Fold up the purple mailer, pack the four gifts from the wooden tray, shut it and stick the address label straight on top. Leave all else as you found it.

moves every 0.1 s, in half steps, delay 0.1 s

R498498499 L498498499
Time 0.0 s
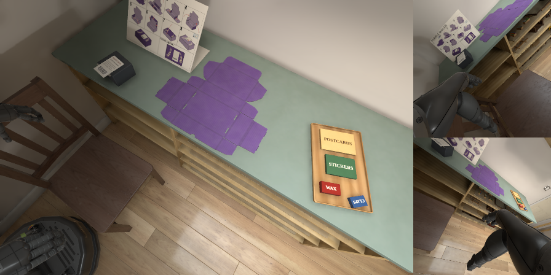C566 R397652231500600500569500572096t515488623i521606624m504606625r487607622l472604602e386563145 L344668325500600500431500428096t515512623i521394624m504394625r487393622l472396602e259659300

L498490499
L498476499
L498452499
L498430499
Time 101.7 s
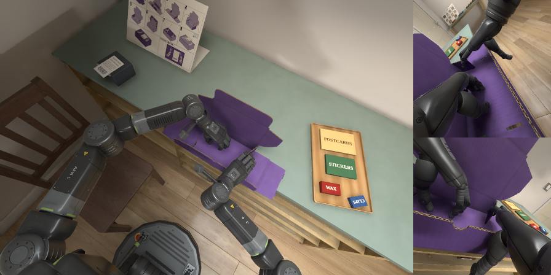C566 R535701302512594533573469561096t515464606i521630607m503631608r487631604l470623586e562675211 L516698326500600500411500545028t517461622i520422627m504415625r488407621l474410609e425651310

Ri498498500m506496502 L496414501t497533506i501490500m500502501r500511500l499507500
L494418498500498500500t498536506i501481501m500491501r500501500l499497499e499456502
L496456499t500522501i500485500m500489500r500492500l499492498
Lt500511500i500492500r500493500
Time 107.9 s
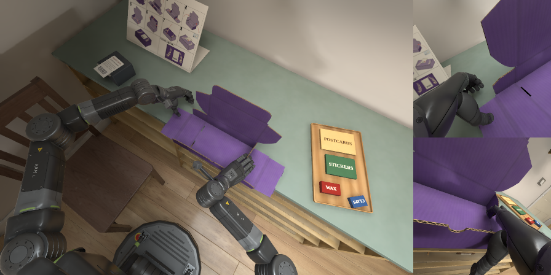C566 R534703301514595530578471555096t515464606i521630607m504630608r487631604l470624585e559676213 L484690365529595488436510424066t515494624i521413625m504413625r488412622l472410609e387645311

Rm500501500 L473506455503496526500
L476508452502498532500
L481514455497498532500
L491516466492500529500
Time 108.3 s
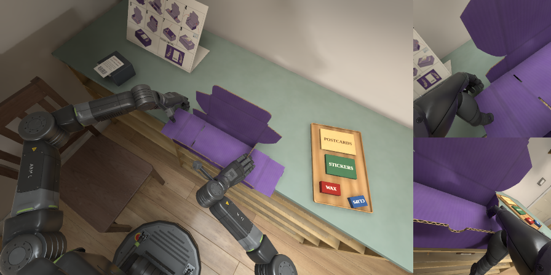C566 R534703301514595530578471555096t515464606i521630607m504631608r487631604l470624585e559676213 L478691357513599490437500422066t515494624i521413625m504413625r488412622l472410609e384642311

R502496499 L496520478492500523500
L501516488494502513500
R501494498 L500516494
L499518496
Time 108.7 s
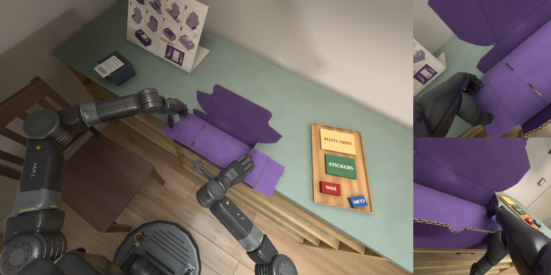C566 R534703302514595530578471555096t515464606i521630607m504631608r487631604l470624585e559676213 L476695352497599486438487423066t515494624i521413625m504413625r488412622l472410609e388641312

L499520496499500502500e508502502
Rt500501500 L501516498
R500504500502500501500 L499516496m499500501
R499502502502498501500 L499516496m499500502
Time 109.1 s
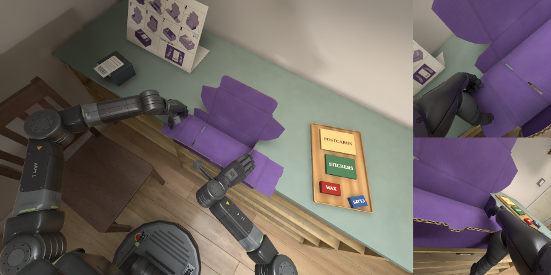C566 R534702301514595529578471555096t515464606i521630607m504631608r487631604l470624585e559676214 L477697352497599486438487423066t515494624i521413625m504413624r488412622l472410609e389640312

R498502506502494501500
R497502510502488501500
R496502513501484502500t500499500 Li500499501m500498503
R494502513501484502500e508492492
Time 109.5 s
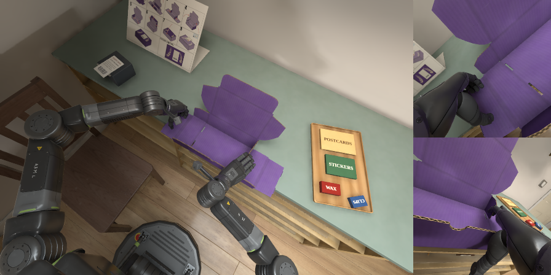C566 R534702302513594530576471558096t515464606i521630607m504631608r487631604l470624585e560676213 L477697352497599487438488423065t515494624i521414625m503414624r488412622l472410609e389641312

R495502511502488501500m501499500 Li500498500m501497503
hold
Lm501496502
R498502501499498502500 Li500501500
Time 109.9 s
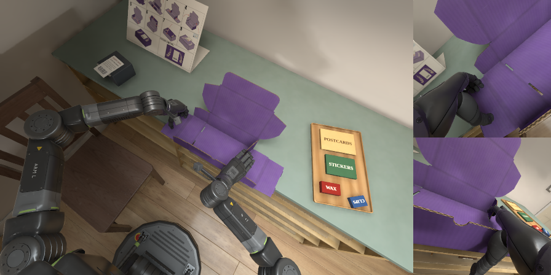C566 R534701304511594532572470563096t515464606i522630607m503630608r487631604l470624585e561674212 L477697353497599488438489423065t515494624i521412626m504415625r488412622l472410609e389641312

Rm502500500 Li500501500m501495502
Ri498501500
Rm503500500 Lm501494502
Rr498495507
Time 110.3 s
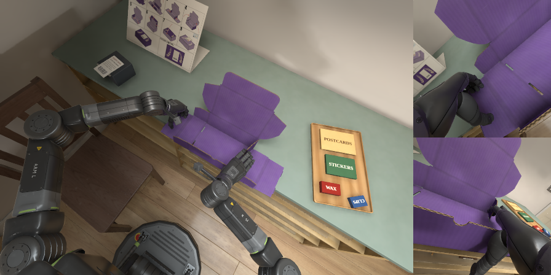C566 R534701304510594532571471564096t515464606i522630607m503630608r487631604l470624585e561674212 L477697353497599488438489423065t515494624i521413625m504414625r488412622l472410609e389641312

Ri498499501r499495507
Rr499493507 Lm501493502
Rr501489507
Rm503501500r501489507
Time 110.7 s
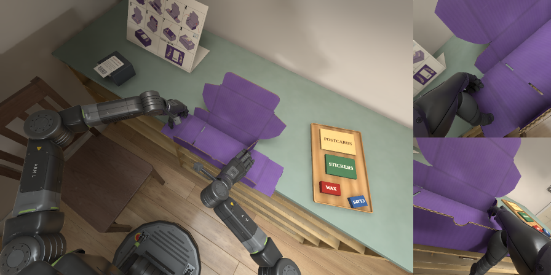C566 R534701304510594532571471564096t515464606i522630607m503630608r486624612l470624585e561674212 L477697353497599488438489423065t515494624i521413625m504414625r488412622l472410609e389641312

R496504501r501489506 Lm501492502
Rr501489505
hold
hold
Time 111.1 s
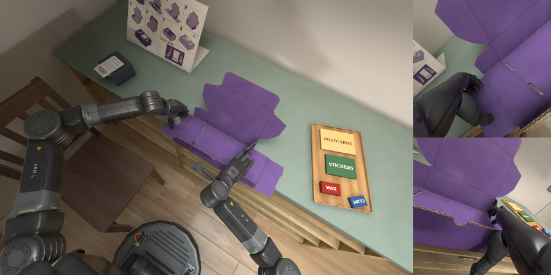C566 R534701304510594532571471564096t515464606i522630607m503630608r488609620l470624585e561674212 L477697352497599488438489423066t515494624i521413625m504414625r488412622l472410609e389640312

Lm500492502
Lm500491502
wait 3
Lm501490502
R496504499497500503500
R494506498495498505500
R495506496492498506500
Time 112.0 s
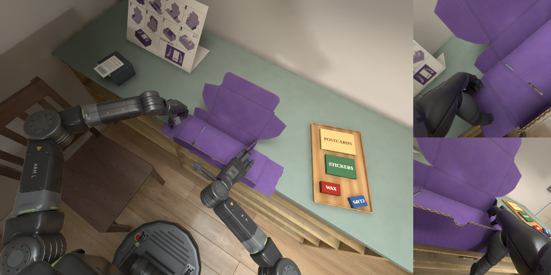C566 R534701304510594531572472564096t515464606i522630607m503631608r488607621l470624585e561674212 L477697352497599488438488423066t515494624i521413625m504413625r488412622l472410609e389640312

R495506496492498506500
R495506496492500506500
R494506498492500506500 Lm501490503
R494506498492500506500
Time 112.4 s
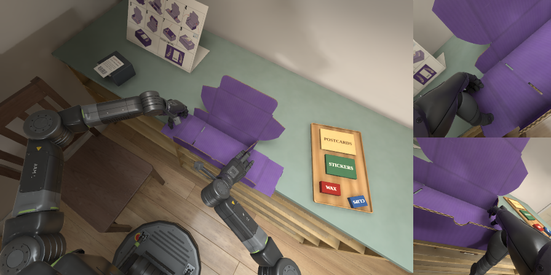C566 R533702303507596527572477565096t515464606i522630608m503632607r488607621l470624585e561674212 L477697352497599488438489423066t515494624i521413625m504413625r488412622l472410609e389640312

R497506497493498504500 Lm501489502
R497506497493498504500r499497502
Rr498494503
Rr497491504
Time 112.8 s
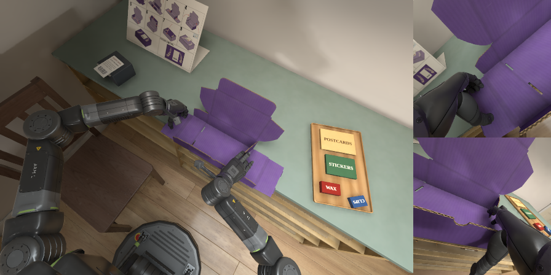C566 R532702302505597523573481566096t515464606i521629608m503632607r488610620l470624585e561674213 L477697352497599488438489423066t515494624i521413625m504413626r488412622l472410609e389640312

R498508499m502498501r497488504
Rr497485504 Lm500489501
Rr497484503
hold
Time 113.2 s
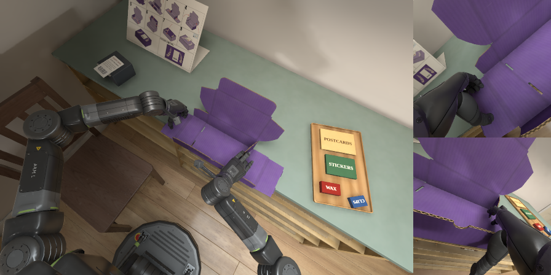C566 R532702302505597523572481566096t515463606i521629608m503632607r487609622l470624585e561673213 L477697352497599488438489423066t515494624i521413625m504413626r488412622l472410609e389640312

R497510497496500505500
R497510497494500507500 Lm500488502
R497510495
R495512495492500508500
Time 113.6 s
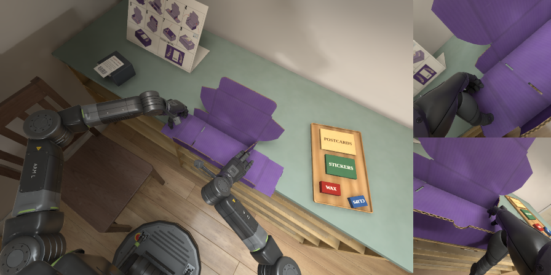C566 R532701302505597522572481567096t515463606i521629608m503632607r487608622l470624585e561673214 L477697352497599488438489423066t515494624i521413625m504413625r488412622l472410609e389640312

R495512495491502510500
R495514495r501499500
R495514495493500509500r502497501 L499516498
R497514495494500507500r503494501 L499512498
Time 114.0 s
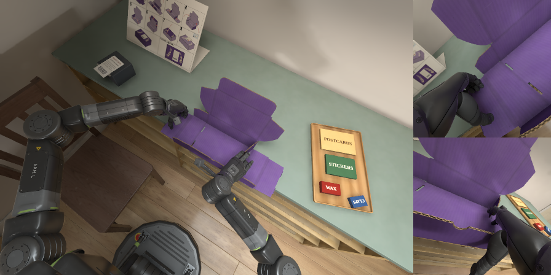C566 R532701302504598520573484567096t515463606i521629608m503632607r487609621l470624585e560673214 L477697352497599488438489423066t515494624i521413625m504413625r488412622l472410609e389640312

Rr502488503 L500504500m501488501
Rr500484504 L502496501496502501500
Rr498483505 L502494501
Rr497483505 Lm500495500
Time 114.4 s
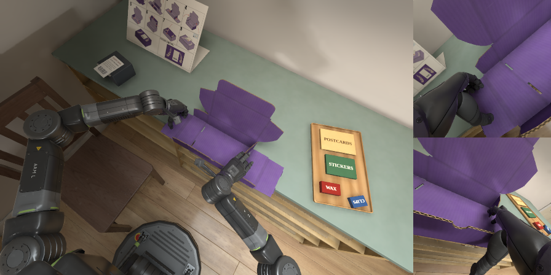C566 R532702301504598519573485566096t515463606i521629608m504632607r489611620l470624585e560673214 L477696352497599487438487423069t515494624i521413625m504407626r488412622l472410609e389640312

Rm502500500r496484504 Lm500499500
R501498498500500500500r496483504 L501498498500500500500m499502500
Lm499504499
Rr499484504 Lm499506499
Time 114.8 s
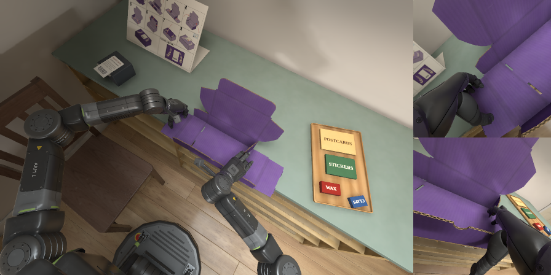C566 R532701302505598519573483566096t515463606i521629608m504631607r486607621l470624585e560673214 L477696352497599486437487423071t515494624i521413625m505403626r488412622l472410609e389640312

Lm500506499
Lm500505500
Lm500504500
R495512495496500507500 L501490504502500494500
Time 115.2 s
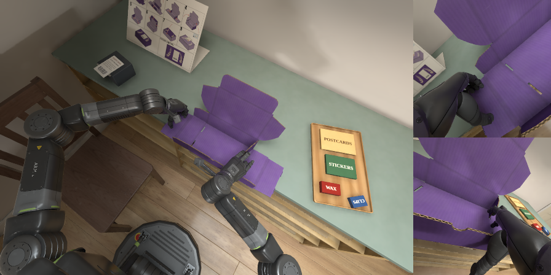C566 R532700302506598520573483566096t515463606i521630608m504631607r485601624l470624585e560672214 L477696352497599486437487423067t515494624i521413625m504410625r488412622l472410609e389640312

R492522492494498513500 L503480513502500484500
R490526491492498512500r503506498 L502474523503500474500
Rr505509496 L504478530505500468500
Rr506508496 L511482543505498468500
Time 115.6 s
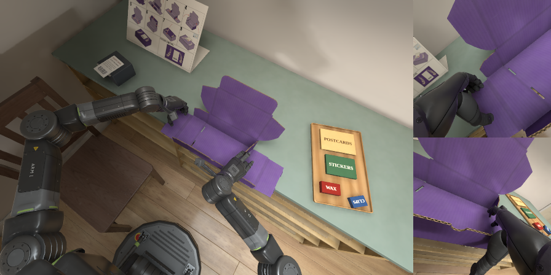C566 R532701301503598519573485567096t515463606i521630608m504632607r486606622l470624585e560673214 L477692355506599487436494423066t515494624i521413625m504413625r488412622l472410609e386641311

R499520502r507502498 L514490537503498476500
R500514500498498508500r503493503 L511494520
Rr500487506 L503496503
hold
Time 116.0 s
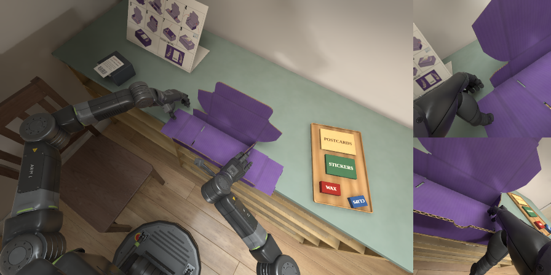C566 R531703301502598518574486566096t515463606i521629608m504632607r492617616l470624585e560674214 L480690362523597489437506423066t515494624i521413625m504413625r488412622l472410609e384644311

Rr499487505
R499512498i499501499
R501498498500500500500
hold
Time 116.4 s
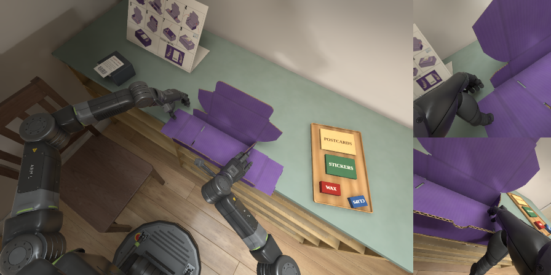C566 R531702301502598518573486566096t515463606i521630608m504632607r492616618l470624585e560674214 L480690362523597490437506423066t515494624i521413625m504413625r488412622l472410609e384644311

hold
Rr500495502
Ri498500500r500496502
R499506498i498499500r501495502 L505496505499500496500
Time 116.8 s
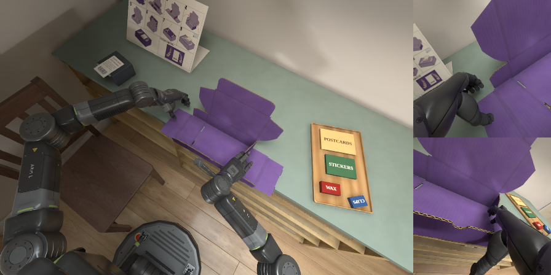C566 R532702301504598519573484566096t515463606i521630607m504632607r492611620l470624585e560673214 L480690362523597490437506423066t515494624i521413625m504413625r488412622l472410609e384644311

R499510498496498507500i499499501r501495502 L514494525499502489500
R499514498495498509500m502499501r501496502 L519494536498502485500
R498514499495498509500 L514498525
Rr500495502
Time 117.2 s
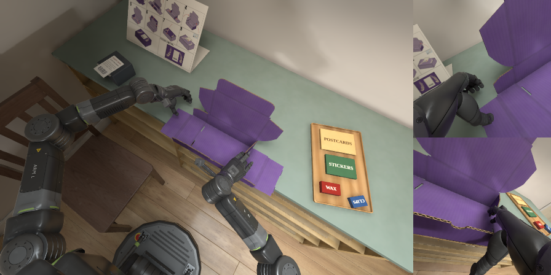C566 R532702301502598518574486566096t515463606i521630608m504632607r493613620l470624585e560673214 L482689367530595488437510423066t515494624i521413625m504413625r488412622l472410609e386646311

R502498499500500500500i499499500 L498498491501500502500
L496498493
Rr499496501
R499500498i499501499r500499500
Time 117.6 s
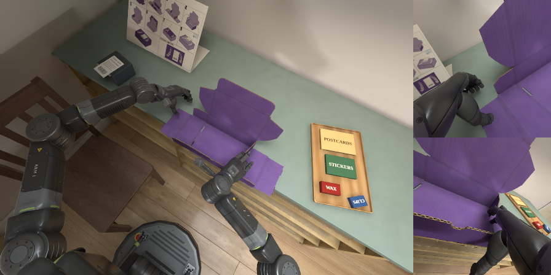C566 R532701301503598519574485566096t515463606i521628608m504631608r493610621l470624585e560674214 L482689367529595488437510423066t515494624i521413625m504413625r488412622l472410609e386646311

hold
R499504498499498504500i499500500m502499500 L502498499
R496510499496496505500r500499501 L504500501498500499500
R497512497496496505500m502498501 L504500501499500498500
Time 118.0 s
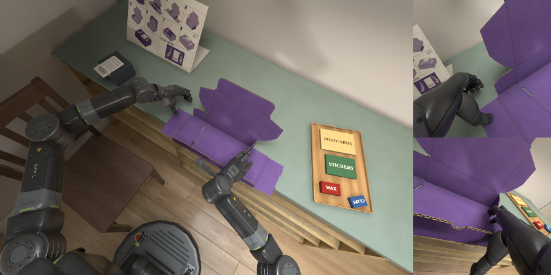C566 R532702301502598519574486566096t515463606i521629608m504631607r493611620l470624585e560674214 L482689367529595488437510423066t515494624i521413625m504413625r488412622l472410609e386646311

hold
R498512499496498505500 L502500501
Rr500496502
hold
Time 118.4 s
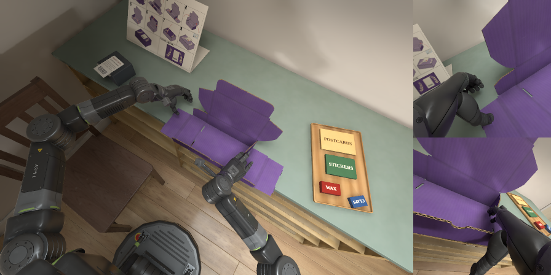C566 R531702301502598518573486567096t515463606i521629608m504631607r493614620l470624585e560674214 L483689367530595488437510423066t515494624i521413625m504413625r488412622l472410609e387646311

R501498498500500500500
Rr500495502
Rr500496502
R499500498r500499501
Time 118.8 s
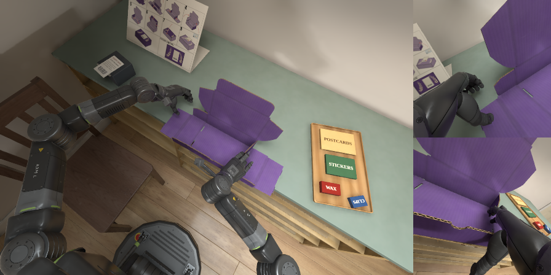C566 R532702301503598519574485566096t515463606i521629608m504630608r493612621l470624585e560674214 L483690367530595488437510423066t515494624i521413625m504413625r488412622l472410609e387646311

hold
Rr500499500
R501502498r500499500
R501504498r500500501
hold
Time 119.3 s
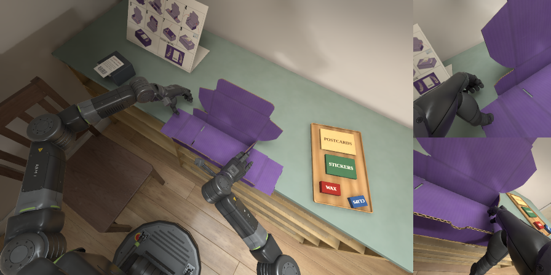C566 R532702301502598518574486566096t515463606i521629608m504631608r493612620l470624585e560674214 L483689367530595488437510423066t515494624i521413625m504413625r488412622l472410609e387646311

hold
R501498498500500500500r499499500
Ri498500500
hold
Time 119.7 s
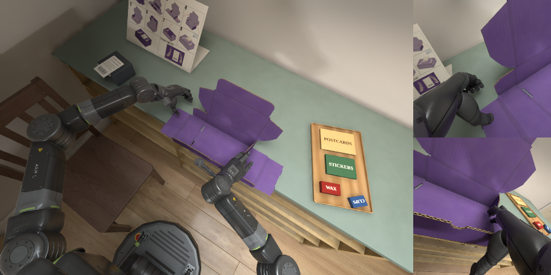C566 R532701301503598519574485566096t515463606i521629608m504631608r493612621l470624585e560674214 L483689367530595488437510423066t515494624i521413625m504413625r488412622l472410609e387646311

Ri499499500r499500500
Rr499501500
Rt495502503i503494506m500495507r495500499
Rt486512509r494498500
Rt486512508i503494506m500495507r493496501
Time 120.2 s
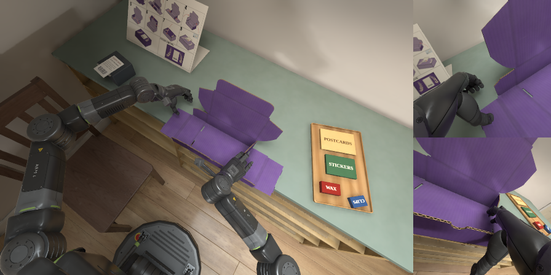C566 R532701301503598519574485566096t512465608i522626611m504629611r490613620l470624585e560674214 L483689367530595488437510423066t515494624i521413625m504413625r488412622l472410609e387646311

Rt489511506i501493506m500494507r493492502
Ri499493505m500494507r494490502
Ri499496503m500494507r497489502
Ri499502500m500493506
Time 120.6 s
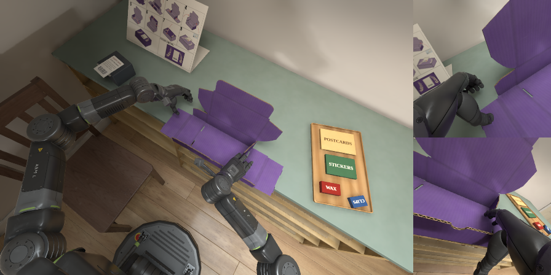C566 R532701301503598519573485566096t498480617i523617618m504622620r483608621l470624585e560674214 L483689367530595488437510423066t515494624i521413625m504413625r488412622l472410609e387646311

Rm500493506
Ri500503498m501496504
Rm501504500r499494502
Rm501510495
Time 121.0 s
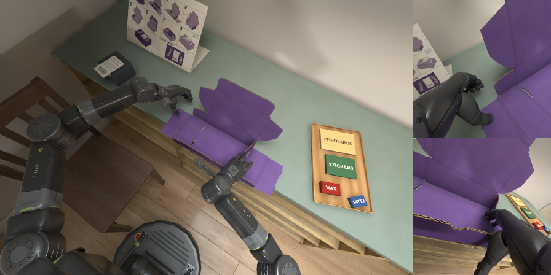C566 R532701301504598519573484566096t498479617i523620617m504617626r483606621l470624584e560673214 L483689367530595488437510423066t515494624i521413625m504413625r488412622l472410609e387646311

Rt500499499i500501500m501509494
Rm500507494
Rm500501497
Rm500498500
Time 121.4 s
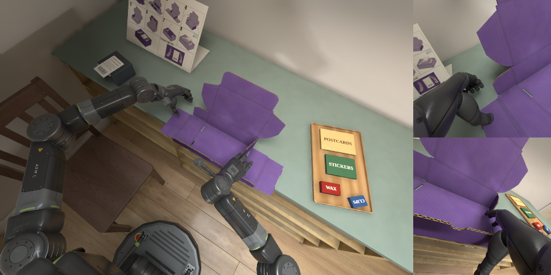C566 R532701301504598519573484566096t498478616i523622616m504627620r483606621l470624584e560673214 L483689367530595488437510423066t515494624i521413625m504413625r488412622l472410609e387646311

Rm500497502 L503496497
R501506498 L508498494
R501508498 L515500492
R501510496m500499501 L525502486
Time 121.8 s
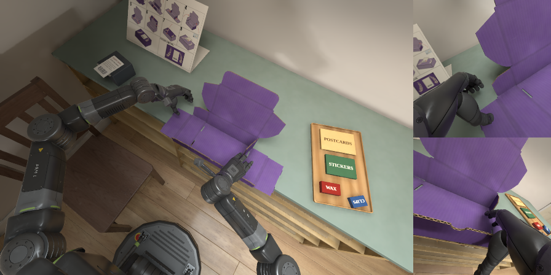C566 R532701301504598519573484566096t498478616i523621617m504624621r482606622l470624584e560673214 L483689367530595488437510423066t515494624i521413625m504413625r488412622l472410609e387646311

R501512496t497501500m500499501 L532504482
Rt499500500 L535506479501498502500
R501512498 L528508475503496505500
L517506469502496507500
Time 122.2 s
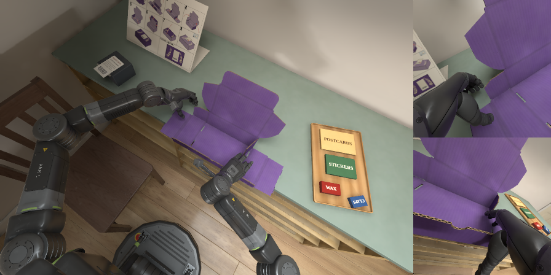C566 R532701301505598520573483566096t496479616i523621617m504624622r483606621l470624584e560674214 L489691364529595489438510423066t515494624i521413625m504413625r488412622l472410609e391647312

Rt501499500 L502506463502494509500
L492504460503490513500
L489504457506490514500
Rt499500500 L490502454506490516500e494482500
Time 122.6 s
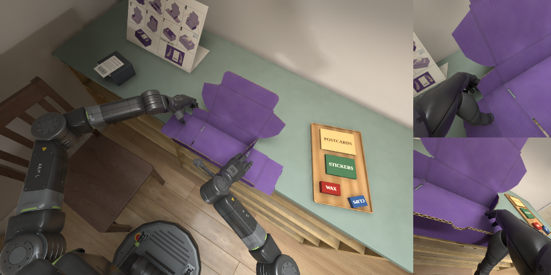C566 R532701301505598520573483566096t497478616i523621617m504623622r482606621l470624584e560674214 L489692357523597492441507419066t515494624i521412625m504413625r488412622l472410609e390645312

Rm501500499 L491502452506488516500e498482499
Rt498500499 L497498451506488514500e502486501
Rt498497497 L503498453505492512500e510490501
Rt499497497m501501499 L512500456502496509500
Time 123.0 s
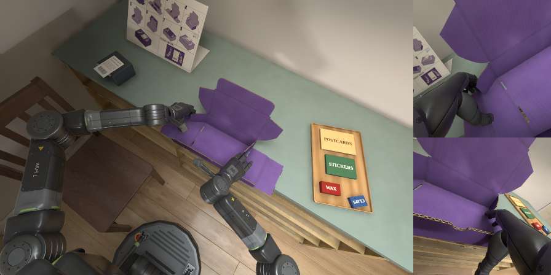C566 R532701301505598520573483566096t496479616i523621617m504623621r482606621l470624584e560674214 L487693348514599498447506415067t515494624i521412625m504413625r488412622l472410609e390642312

Rt497503500m500502500 L523498461498496506500
Rt496509503m500502501 L535500464495498505500i501501500
Rt498511505m499501502 L542498470i501501500
Rt498507502 L544498475496502501500i501501500
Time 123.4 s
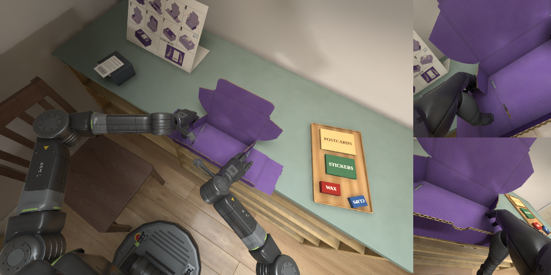C566 R532701301505598520573483566096t492483616i523621617m504625622r482607621l470624584e560674214 L492693340510599496449502414066t515494624i521413625m504413625r488412622l472410609e394641313

Rt495503499m500498500 L546498478494502498500
Rt494496495 L548498478495500496500e541498501
Rt498493497m501498499 L543498481497500495500
Rt500497499m501499499 L530496488
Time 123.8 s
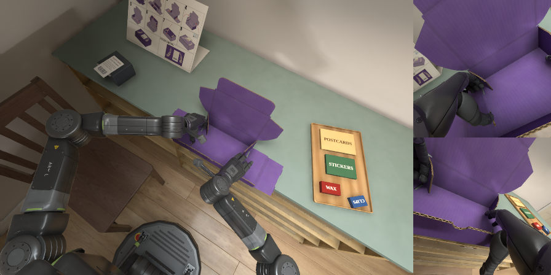C566 R532701301505598520573483566096t487486615i523621617m504623622r482607621l470624584e560674214 L501693336512599493449500414066t515494624i521414625m504413625r488412622l472410609e402642313

Rt504496500 L508494502i501499500
Rt508495500m500501500 L479490517501500502500
Rt506496500 L454488531504500507500i500499500
Rt505497501 L438486537506500510500
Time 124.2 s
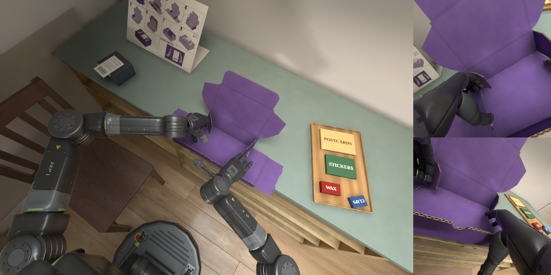C566 R532701301505598520573483566096t493479615i523621617m504623621r483606621l470624584e560674214 L501692337511599493449500414066t515494624i522414625m504413625r488412622l472410609e404641313

Rt503499501 L440488535506500510500i499499500
L453490526506500508500e469486498
L470492517
Rt501498499 L486494506501500502500
